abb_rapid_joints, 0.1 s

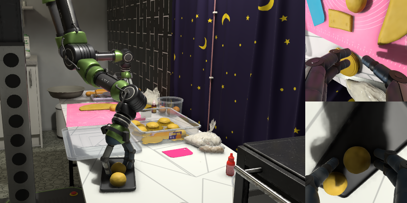R joints 67 17 59 -41 -77 -85, 205 -689 777, -1 0 -100, 88 47 -1, 64, tips 0 -41 146, 12 40 147, -12 40 147. L joints 1 7 84 -13 -92 -89, 510 185 835, 1 -46 -89, -3 89 -46, 20, tips 0 19 145, 12 -18 146, -12 -18 146. Torso joints 722. Base. Camera -53 -1649 1232, 36 91 -22, 93 -36 1
T_ROB_R: MoveAbsJ [66.7,17.3,59.4,-41.4,-76.7,-84.8], vmax, fine, tool0;
T_ROB_R: g_MoveTo 64.5;
T_ROB_R: Set_thumb [0.0,-41.3,145.7];
T_ROB_R: Set_index [11.5,40.2,147.0];
T_ROB_R: Set_middle [-11.5,40.2,146.9];
T_ROB_L: MoveAbsJ [0.5,7.1,84.3,-12.8,-91.6,-89.1], vmax, fine, tool0;
T_ROB_L: g_MoveTo 19.6;
T_ROB_L: Set_thumb [0.0,19.1,145.3];
T_ROB_L: Set_index [11.5,-17.7,146.5];
T_ROB_L: Set_middle [-11.5,-17.7,146.5];
Set_torso [721.5];
Set_base [0.0,0.0,0.0];

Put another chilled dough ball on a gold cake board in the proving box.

T_ROB_R: g_MoveTo 56.7;
T_ROB_R: Set_thumb [0.0,-36.9,145.7];
T_ROB_R: Set_index [11.5,35.7,147.0];
T_ROB_R: Set_middle [-11.5,35.7,146.9];
T_ROB_L: g_MoveTo 20.4;
T_ROB_L: Set_thumb [0.0,19.2,145.2];
T_ROB_L: Set_index [11.5,-17.5,146.4];
T_ROB_L: Set_middle [-11.5,-17.5,146.4];
Set_base [-0.1,0.0,0.0];
